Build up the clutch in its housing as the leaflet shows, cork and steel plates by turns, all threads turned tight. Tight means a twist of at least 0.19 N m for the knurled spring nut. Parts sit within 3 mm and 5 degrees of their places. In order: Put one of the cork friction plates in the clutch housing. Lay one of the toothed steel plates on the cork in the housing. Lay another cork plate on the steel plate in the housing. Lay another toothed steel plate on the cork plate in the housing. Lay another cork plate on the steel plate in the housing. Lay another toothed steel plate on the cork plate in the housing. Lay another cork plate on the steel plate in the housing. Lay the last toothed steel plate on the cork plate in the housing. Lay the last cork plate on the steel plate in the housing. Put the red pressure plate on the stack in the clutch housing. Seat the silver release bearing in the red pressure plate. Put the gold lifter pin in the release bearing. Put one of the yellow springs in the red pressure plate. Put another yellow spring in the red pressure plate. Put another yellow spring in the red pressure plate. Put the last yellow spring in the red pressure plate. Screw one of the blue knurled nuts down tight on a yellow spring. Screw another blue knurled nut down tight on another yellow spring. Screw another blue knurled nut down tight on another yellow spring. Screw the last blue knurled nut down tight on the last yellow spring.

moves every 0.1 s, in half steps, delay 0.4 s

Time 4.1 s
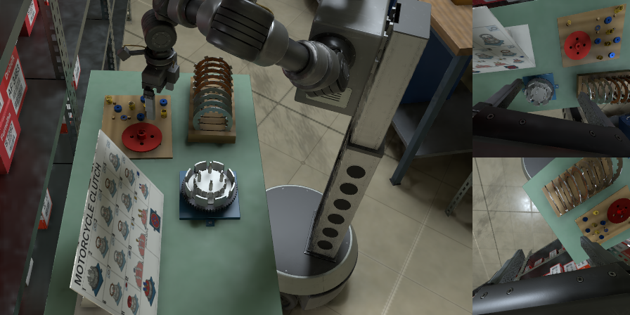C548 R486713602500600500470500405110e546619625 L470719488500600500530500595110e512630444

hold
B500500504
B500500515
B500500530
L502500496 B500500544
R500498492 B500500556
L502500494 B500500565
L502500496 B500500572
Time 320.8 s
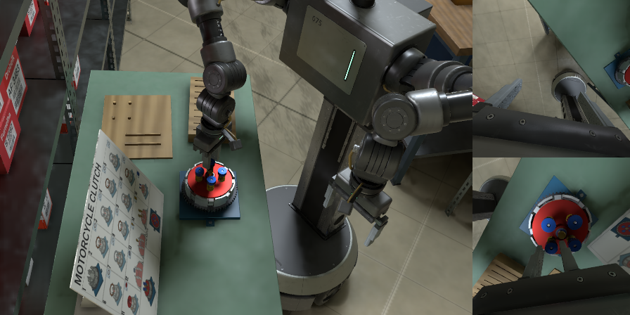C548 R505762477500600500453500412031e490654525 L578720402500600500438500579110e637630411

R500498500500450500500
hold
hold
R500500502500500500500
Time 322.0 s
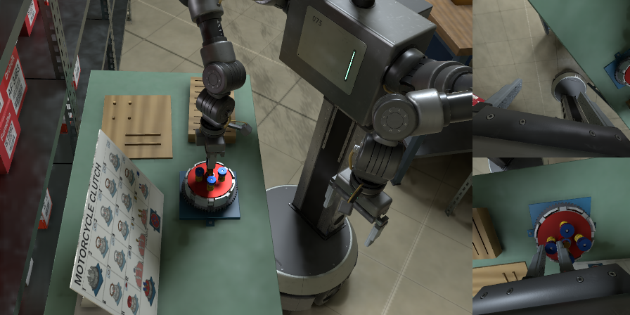C548 R505763477500600500497500400022e489655525 L578720402500600500438500579110e637630411

R500500502500622500500
R500500502500624500500e488522504
R500500502500622500500
R500500502500622500500
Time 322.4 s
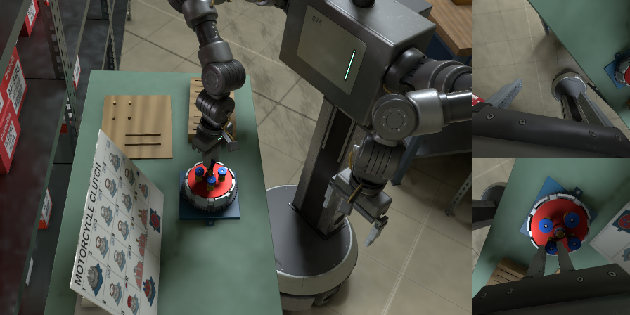C548 R505763477500600500421500439022e485660527 L578720402500600500438500579110e637630411

R500500502500622500500
R500498502500622500500
R500498502500622500500e492524502
R500498502500622500500e500502500
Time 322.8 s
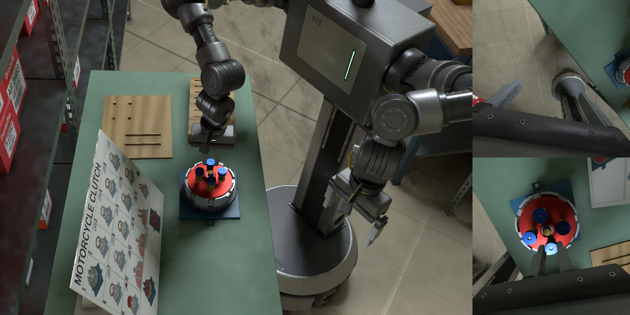C548 R505763477500600500401500512022e483664528 L578720402500600500438500579110e637630411

R500498502500624500500
R500498502500622500500e502498498
R500498502500622500500e500498500
R500498502500624500500e502492500
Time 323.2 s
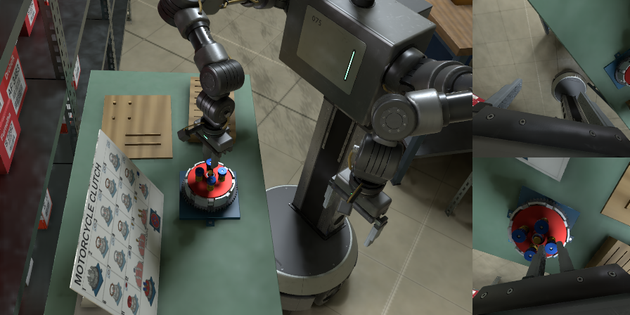C548 R505763477500600500455500589022e480670528 L578720402500600500438500579110e637630411

R500498502500622500500e502494500
R500498502500622500500
R500498502500622500500e500498500
R500498502500624498500e500498500
